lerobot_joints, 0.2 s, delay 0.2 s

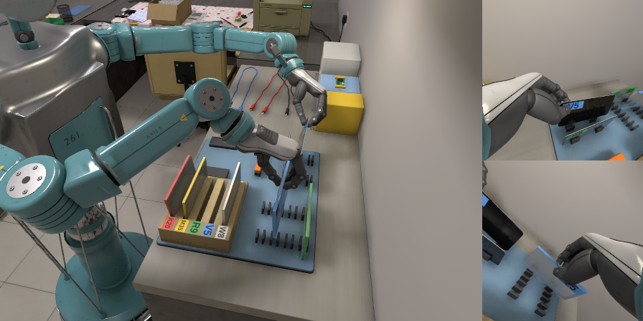R joints 98 18 -72 74 49 -75 49, 684 -73 136, 18 2 -98, 98 10 18, 2, tips 17 39 122, 22 56 123, 5 56 121. L joints 93 40 -74 69 96 -48 43, 691 175 118, 1 -71 -71, -100 -7 5, 0, tips 17 -43 121, 24 -56 124, 5 -55 121. Torso joints 269. Base. Camera 751 -537 586, -24 72 -65, 95 31 0
{"right_j1.pos": 98.5, "right_j2.pos": 17.7, "right_j3.pos": -72.3, "right_j4.pos": 73.9, "right_j5.pos": 49.1, "right_j6.pos": -74.6, "right_j7.pos": 49.3, "right_grip.pos": 2, "right_thumb_x.pos": 17.1, "right_thumb_y.pos": 39.4, "right_thumb_z.pos": 122.4, "right_index_x.pos": 22.4, "right_index_y.pos": 56.4, "right_index_z.pos": 123.4, "right_middle_x.pos": 4.9, "right_middle_y.pos": 55.7, "right_middle_z.pos": 121.4, "left_j1.pos": 93.1, "left_j2.pos": 40.4, "left_j3.pos": -74.1, "left_j4.pos": 68.5, "left_j5.pos": 96.4, "left_j6.pos": -47.6, "left_j7.pos": 42.7, "left_grip.pos": 0, "left_thumb_x.pos": 17.3, "left_thumb_y.pos": -43.5, "left_thumb_z.pos": 120.6, "left_index_x.pos": 24.0, "left_index_y.pos": -56.5, "left_index_z.pos": 124.0, "left_middle_x.pos": 5.0, "left_middle_y.pos": -54.8, "left_middle_z.pos": 121.3, "t1.pos": 268.9, "forward.pos": 0.0, "left.pos": 0.0, "turn_left.pos": 0.0}

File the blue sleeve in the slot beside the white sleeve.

{"right_j1.pos": 102.1, "right_j2.pos": 24.9, "right_j3.pos": -71.5, "right_j4.pos": 92.9, "right_j5.pos": 45.4, "right_j6.pos": -79.7, "right_j7.pos": 57.5, "right_grip.pos": 0, "right_thumb_x.pos": 18.6, "right_thumb_y.pos": 56.4, "right_thumb_z.pos": 115.0, "right_index_x.pos": 21.2, "right_index_y.pos": 47.5, "right_index_z.pos": 119.7, "right_middle_x.pos": 5.0, "right_middle_y.pos": 48.8, "right_middle_z.pos": 117.3, "left_j1.pos": 97.3, "left_j2.pos": 48.8, "left_j3.pos": -74.9, "left_j4.pos": 86.2, "left_j5.pos": 86.7, "left_j6.pos": -42.4, "left_j7.pos": 56.0, "left_grip.pos": 0, "left_thumb_x.pos": 18.7, "left_thumb_y.pos": -59.6, "left_thumb_z.pos": 112.6, "left_index_x.pos": 22.3, "left_index_y.pos": -47.9, "left_index_z.pos": 120.7, "left_middle_x.pos": 5.0, "left_middle_y.pos": -47.3, "left_middle_z.pos": 117.3, "t1.pos": 269.3, "forward.pos": 0.0, "left.pos": -0.1, "turn_left.pos": 0.0}
